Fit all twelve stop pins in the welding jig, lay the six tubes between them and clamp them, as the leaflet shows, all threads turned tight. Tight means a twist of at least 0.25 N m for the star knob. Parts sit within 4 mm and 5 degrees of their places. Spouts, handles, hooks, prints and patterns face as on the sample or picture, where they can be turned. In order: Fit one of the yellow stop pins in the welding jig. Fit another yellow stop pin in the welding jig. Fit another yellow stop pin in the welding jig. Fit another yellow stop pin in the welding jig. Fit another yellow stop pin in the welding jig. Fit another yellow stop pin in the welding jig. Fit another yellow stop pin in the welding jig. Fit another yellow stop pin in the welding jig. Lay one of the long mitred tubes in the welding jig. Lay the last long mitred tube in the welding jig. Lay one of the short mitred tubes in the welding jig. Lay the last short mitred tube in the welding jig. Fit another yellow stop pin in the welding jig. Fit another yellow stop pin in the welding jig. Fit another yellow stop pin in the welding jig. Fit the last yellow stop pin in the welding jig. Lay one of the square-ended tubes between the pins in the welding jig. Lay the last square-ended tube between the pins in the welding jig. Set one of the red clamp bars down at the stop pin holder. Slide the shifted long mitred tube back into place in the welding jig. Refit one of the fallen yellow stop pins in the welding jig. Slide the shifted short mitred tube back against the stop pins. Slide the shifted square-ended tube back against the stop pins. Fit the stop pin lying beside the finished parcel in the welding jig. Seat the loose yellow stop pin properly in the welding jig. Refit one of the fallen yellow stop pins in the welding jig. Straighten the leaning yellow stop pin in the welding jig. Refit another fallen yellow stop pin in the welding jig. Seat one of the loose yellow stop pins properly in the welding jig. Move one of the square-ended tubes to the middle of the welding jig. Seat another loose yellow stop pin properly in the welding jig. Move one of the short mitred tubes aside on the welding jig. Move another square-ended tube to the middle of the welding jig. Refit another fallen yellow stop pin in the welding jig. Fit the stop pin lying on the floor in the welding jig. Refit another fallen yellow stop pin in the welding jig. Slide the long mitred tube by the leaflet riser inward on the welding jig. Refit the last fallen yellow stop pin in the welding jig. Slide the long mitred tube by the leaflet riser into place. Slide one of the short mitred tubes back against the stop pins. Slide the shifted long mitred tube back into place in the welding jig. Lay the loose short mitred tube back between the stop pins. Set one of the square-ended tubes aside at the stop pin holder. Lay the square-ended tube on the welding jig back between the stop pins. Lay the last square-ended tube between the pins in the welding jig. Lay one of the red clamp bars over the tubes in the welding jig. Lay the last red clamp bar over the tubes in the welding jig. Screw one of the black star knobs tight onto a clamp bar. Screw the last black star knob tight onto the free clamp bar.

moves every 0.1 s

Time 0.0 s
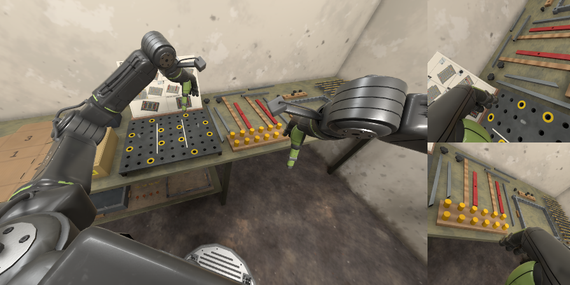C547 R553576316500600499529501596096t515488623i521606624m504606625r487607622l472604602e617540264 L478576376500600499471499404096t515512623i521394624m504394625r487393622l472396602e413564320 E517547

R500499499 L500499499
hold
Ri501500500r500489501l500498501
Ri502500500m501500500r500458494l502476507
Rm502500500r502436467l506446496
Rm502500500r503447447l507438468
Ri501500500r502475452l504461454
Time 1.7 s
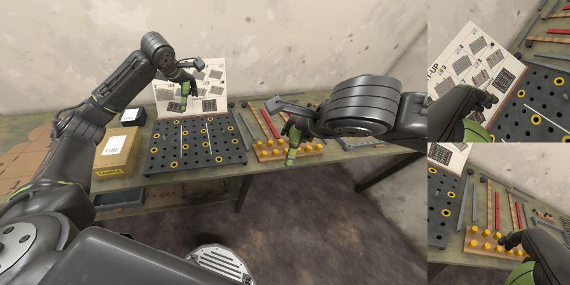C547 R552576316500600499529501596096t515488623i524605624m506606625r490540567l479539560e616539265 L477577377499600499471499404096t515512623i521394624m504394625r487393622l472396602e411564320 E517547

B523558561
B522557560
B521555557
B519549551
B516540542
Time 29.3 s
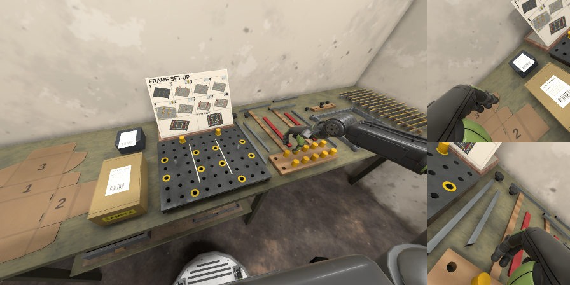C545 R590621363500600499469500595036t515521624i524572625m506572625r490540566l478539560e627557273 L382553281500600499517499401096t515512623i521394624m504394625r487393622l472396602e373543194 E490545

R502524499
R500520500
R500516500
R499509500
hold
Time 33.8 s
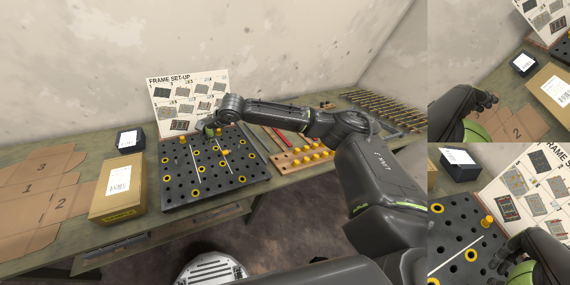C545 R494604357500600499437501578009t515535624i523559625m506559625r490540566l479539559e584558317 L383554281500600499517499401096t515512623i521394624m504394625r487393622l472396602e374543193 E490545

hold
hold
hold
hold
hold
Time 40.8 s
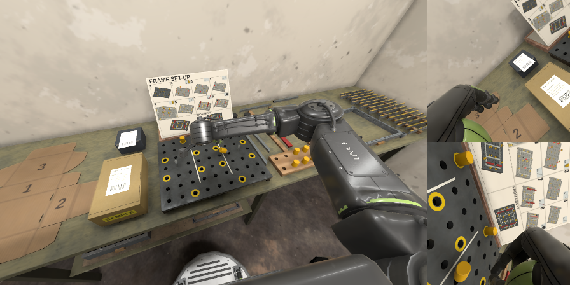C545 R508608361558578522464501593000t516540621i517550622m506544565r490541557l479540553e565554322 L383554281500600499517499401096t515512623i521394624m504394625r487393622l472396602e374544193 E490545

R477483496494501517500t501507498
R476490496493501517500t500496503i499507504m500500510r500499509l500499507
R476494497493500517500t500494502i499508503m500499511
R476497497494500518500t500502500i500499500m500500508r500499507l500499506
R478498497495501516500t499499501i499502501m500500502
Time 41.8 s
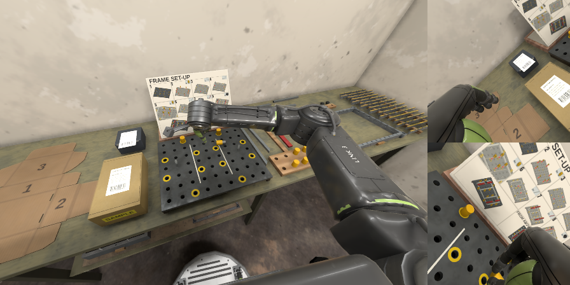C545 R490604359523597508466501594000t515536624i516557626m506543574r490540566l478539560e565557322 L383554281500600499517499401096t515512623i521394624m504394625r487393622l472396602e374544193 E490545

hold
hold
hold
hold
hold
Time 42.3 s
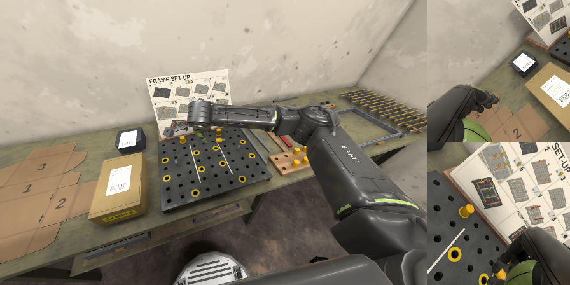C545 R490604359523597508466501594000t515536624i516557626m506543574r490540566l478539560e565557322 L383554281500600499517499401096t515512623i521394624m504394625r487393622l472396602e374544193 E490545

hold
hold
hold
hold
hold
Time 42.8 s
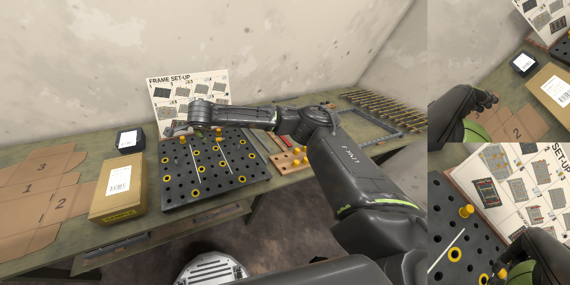C545 R490604359523597508466501594000t515536624i516557626m506543574r490540566l478539560e565557322 L383554281500600499517499401096t515512623i521394624m504394625r487393622l472396602e374544193 E490545

hold
R503500503501501498500t500488500i499512499
R505502507502502495500t500485500i499515499
R509506514503504492500
R512509521504505488500i500507500
R514511525504506486500
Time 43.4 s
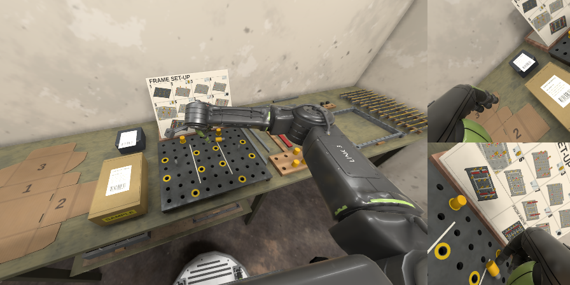C545 R494607365535593510471501596021t515522624i515571625m506544574r490540566l478539560e560557323 L383554281500600499517499401096t515512623i521394624m504394625r487393622l472396602e374544193 E490545

R515511526505506485500
R516512526504506484500
R515513526504506484500
R514516525504506485500
R513519523503505486500
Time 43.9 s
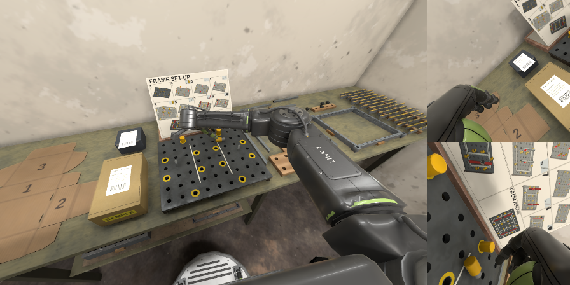C545 R502614379561578510483501598022t515521624i515572625m506544574r490540566l478539560e548559323 L383554281500600499517499401096t515512623i521394624m504394625r487393622l472396602e374544193 E490545

R510518516502503490500
R506514508502502495500
R503508502
hold
hold
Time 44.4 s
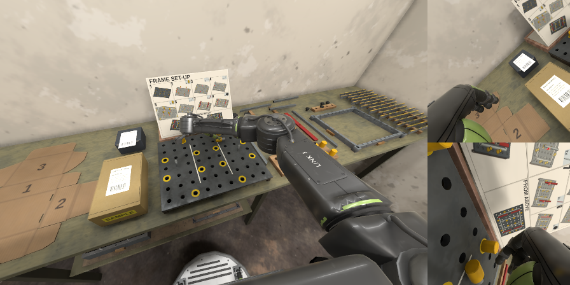C545 R505620384569572509486501599022t515521624i515572625m506544574r490540566l478539560e542563322 L383554281500600499517499401096t515512623i521394624m504394625r487393622l472396602e374544193 E490545

hold
R501504500
R501510500e495503499
R501514500
R501515500
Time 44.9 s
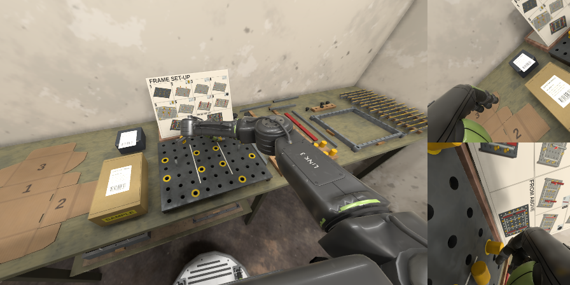C545 R505623384569572509486500599022t515521624i515572625m506544574r490540566l478539560e541565321 L383554281500600499517499401096t515512623i521394624m504394625r487393622l472396602e374544193 E490545

R501515499
R501511499500499500500
R501506498
R501502499
hold
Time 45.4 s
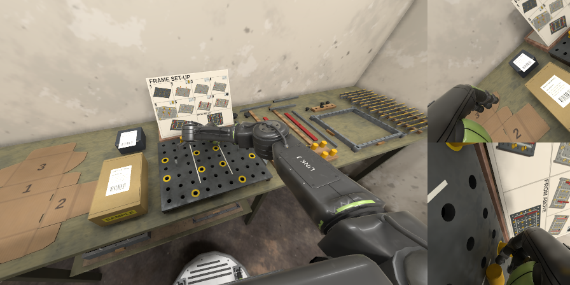C545 R505629384569572510485501599022t515521624i515572625m506544574r490540566l478539560e540568321 L383554281500600499517499401096t515512623i521394624m504394625r487393622l472396602e374544193 E490545

hold
Rt501507500i500495500
Rt500513500i500489500
Rt500513500i500489500
Rt500506500i500493500
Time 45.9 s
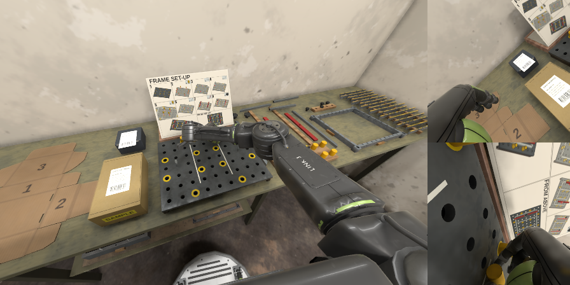C545 R505629384569572510485501599010t515529625i515566626m506543574r490540566l478539560e540568321 L383554281500600499517499401096t515512623i521394624m504394625r487393622l472396602e374544193 E490545

Rt501504498i501496498m500500499r500500499l501500499
Rt502510496i502489496m500500497r500500497l501500497
R501498499t502516494i503484494
R501495499i502485495m500500497r500500497
R501492499t501517495i502484495m500500497r500500497l501500497
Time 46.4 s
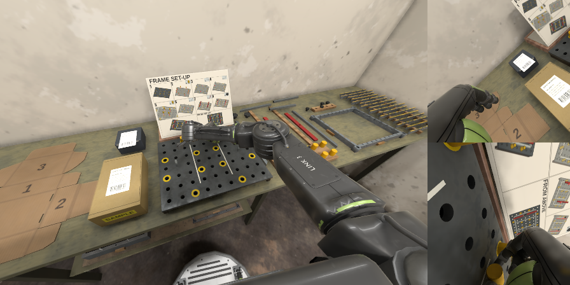C545 R505628384569572510485501599009t516530624i516564625m507544571r490540563l479539557e540568321 L383554281500600499517499401096t515512623i521394624m504394625r487393622l472396602e374544193 E490545

R501490499m500500497
R501489499m500500497r500500497
R501489499m500500497r500500497l500500498
R501490499
Rm500500497r500501497l500501498
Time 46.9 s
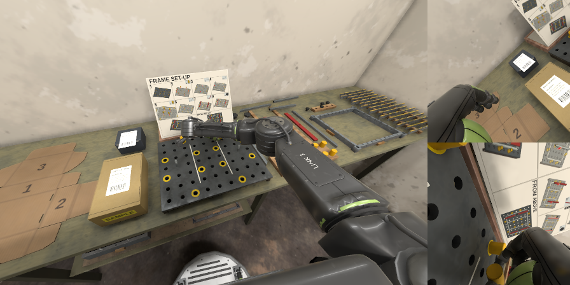C545 R505624384569572510485501599009t516530624i515564625m507544567r491540559l479539553e542565321 L383554281500600499517499401096t515512623i521394624m504394625r487393622l472396602e374544193 E490545

hold
Rm500500497
Rm500501498r499501499l500501499
R501497499
R501491499
R501483499t500516495m500501499r500502499l500501499
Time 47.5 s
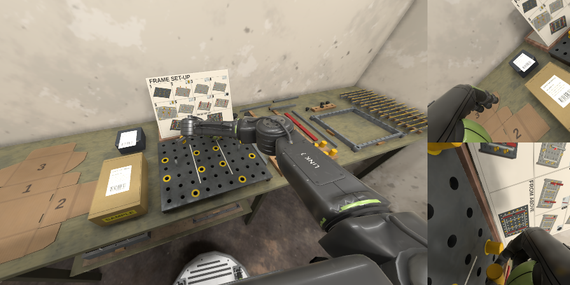C545 R505622384569572510485501599010t516530624i515564625m507545563r490541557l479541551e542565321 L383554281500600499517499401096t515512623i521394624m504394625r487393622l472396602e374544193 E490545

R502475500500501502500
R505471499499501504500e511482503
R510471499498501509500e522482504
R515475499498501514500e534485503
R517481500498501518500e540489501
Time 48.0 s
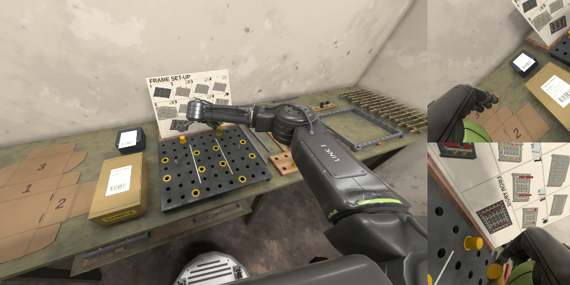C545 R509609384557582507487501599010t515530624i515564625m507545562r490543556l478542551e552557323 L383554281500600499517499401096t515512623i521394624m504394625r487393622l472396602e374544193 E490545

R518485500498501519500e540494499
R519490499497501519500
R519492499497501519500
R518495499497501519500
R518497499498502520500
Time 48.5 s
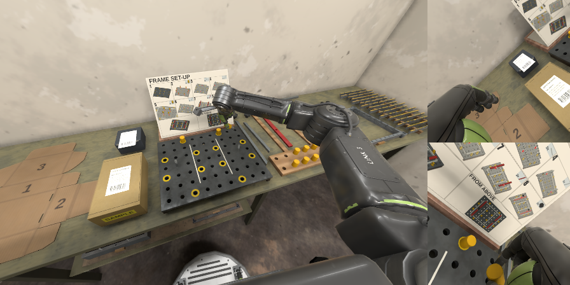C545 R517605384525597502489501599010t515530624i515564625m507545562r490543556l478542551e573556321 L383554281500600499517499401096t515512623i521394624m504394625r487393622l472396602e374544193 E490545

R519498500498502520500
R520498500498501519500
R519498499498501519500
R519499499498501519500
R519499499498501519500
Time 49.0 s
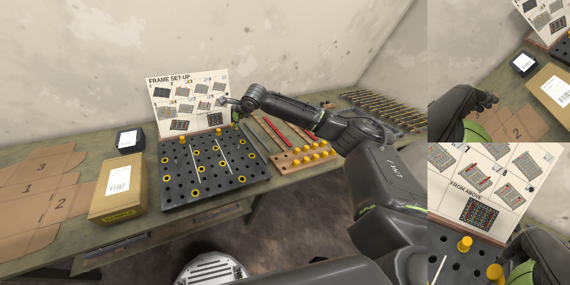C545 R525605384489599498491501600010t515530624i515564625m507545562r490543556l478542551e592561313 L382554281500600499517499401096t515512623i521394624m504394625r487393622l472396602e373544193 E490545

R519499499498501519500e528506482
R518500499498501519500
R519501499498502519500
R518503499499502519500
R518504499499501520500
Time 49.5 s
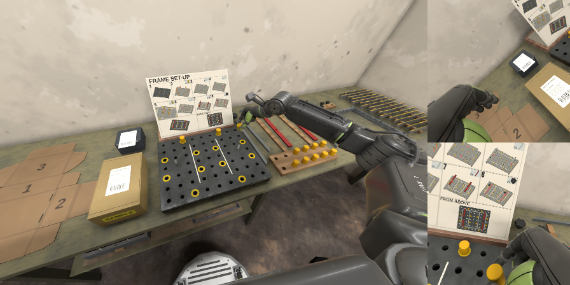C545 R533606384455589496494501600010t514530624i515564625m507545562r490543556l478542551e605566303 L382554281500600499517499401096t515512623i521394624m504394625r487393622l472396602e373544193 E490545

R518507499499501520500
R518511499499501519500
R517519499499501517500
R514525499499501514500
R509525499500501509500
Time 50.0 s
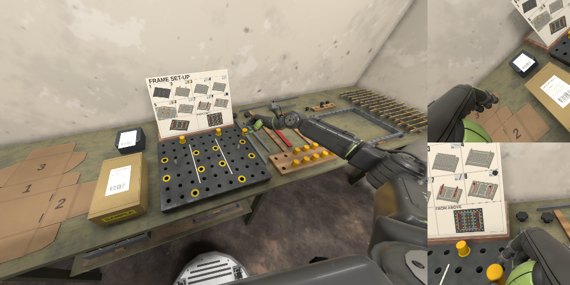C545 R540615384430572496495501600010t514530624i515564625m507545562r490543556l478542551e611574295 L382554281500600499517499401096t515512623i521394624m504394625r487393622l472396602e373544193 E490545

R503520499
R500511499
hold
hold
hold
Rt503516495
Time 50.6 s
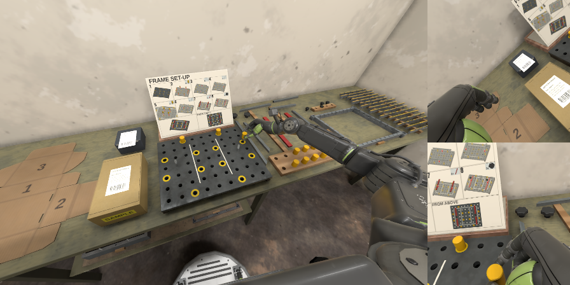C545 R540620384429571497496500600010t514530624i515564625m507545562r490543556l478542551e610577294 L382554281500600499517499401096t515512623i521394624m504394625r487393622l472396602e373544193 E490545

hold
R499498499
hold
hold
hold
R500502499
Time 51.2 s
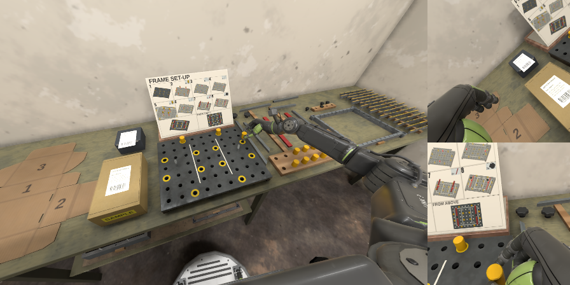C545 R540619384429571497495500600010t515530624i515564625m507545562r490543556l478542551e610577294 L382554281500600499517499401096t515512623i521394624m504394625r487393622l472396602e373544193 E490545

R499505499
R499507499
R500506499
R500507500
R500508500
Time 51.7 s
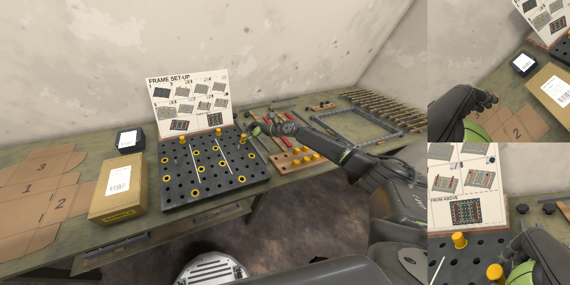C545 R539623384429571497496500600010t515530624i515564625m507545562r490543556l478542551e609579294 L382554281500600499517499401096t515512623i521394624m504394625r487393622l472396602e373544193 E490545

R501510499
R501509499e499501500
hold
hold
hold
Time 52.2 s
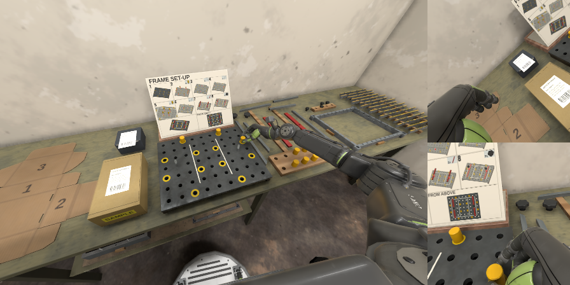C545 R540627384429571497496500600010t515530624i515564625m507545562r490543556l478542551e609580294 L382554281500600499517499401096t515512623i521394624m504394625r487393622l472396602e373544193 E490545

R500500499t501508498i501492498
Rt500499500i500499500
Rt500498500i500502500
Rt500496500i500504500
Rt500494500i500507500m500500502r500499502l500499501
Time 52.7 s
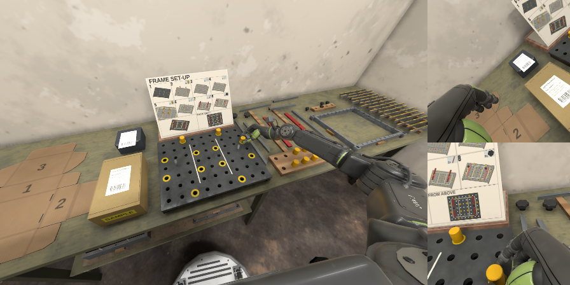C545 R539627384429571497496500600014t515527624i515566625m507545562r490543556l478542551e609580294 L382554281500600499517499401096t515512623i521394624m504394625r487393622l472396602e373544193 E490545

Rt500494500m500498507r500497503l500498505
Rt500496500m500498507r500498506l500499504
Ri500501500m500498508r500499504l501498504
R501495499m499500505l501499504
R501490499m499500504r500501504l501499504
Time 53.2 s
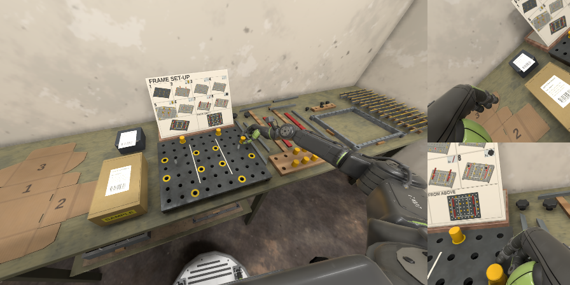C545 R539627384429571497496500600021t514522624i515572625m507543571r490541561l478539555e609580294 L382554281500600499517499401096t515512623i521394624m504394625r487393622l472396602e373544193 E490545

R500480500500500497500
R499471500500500492500r500500502
R499468499501500489500r500500502l500500501
R499474499501500487500r500499501
R499483499500500488500
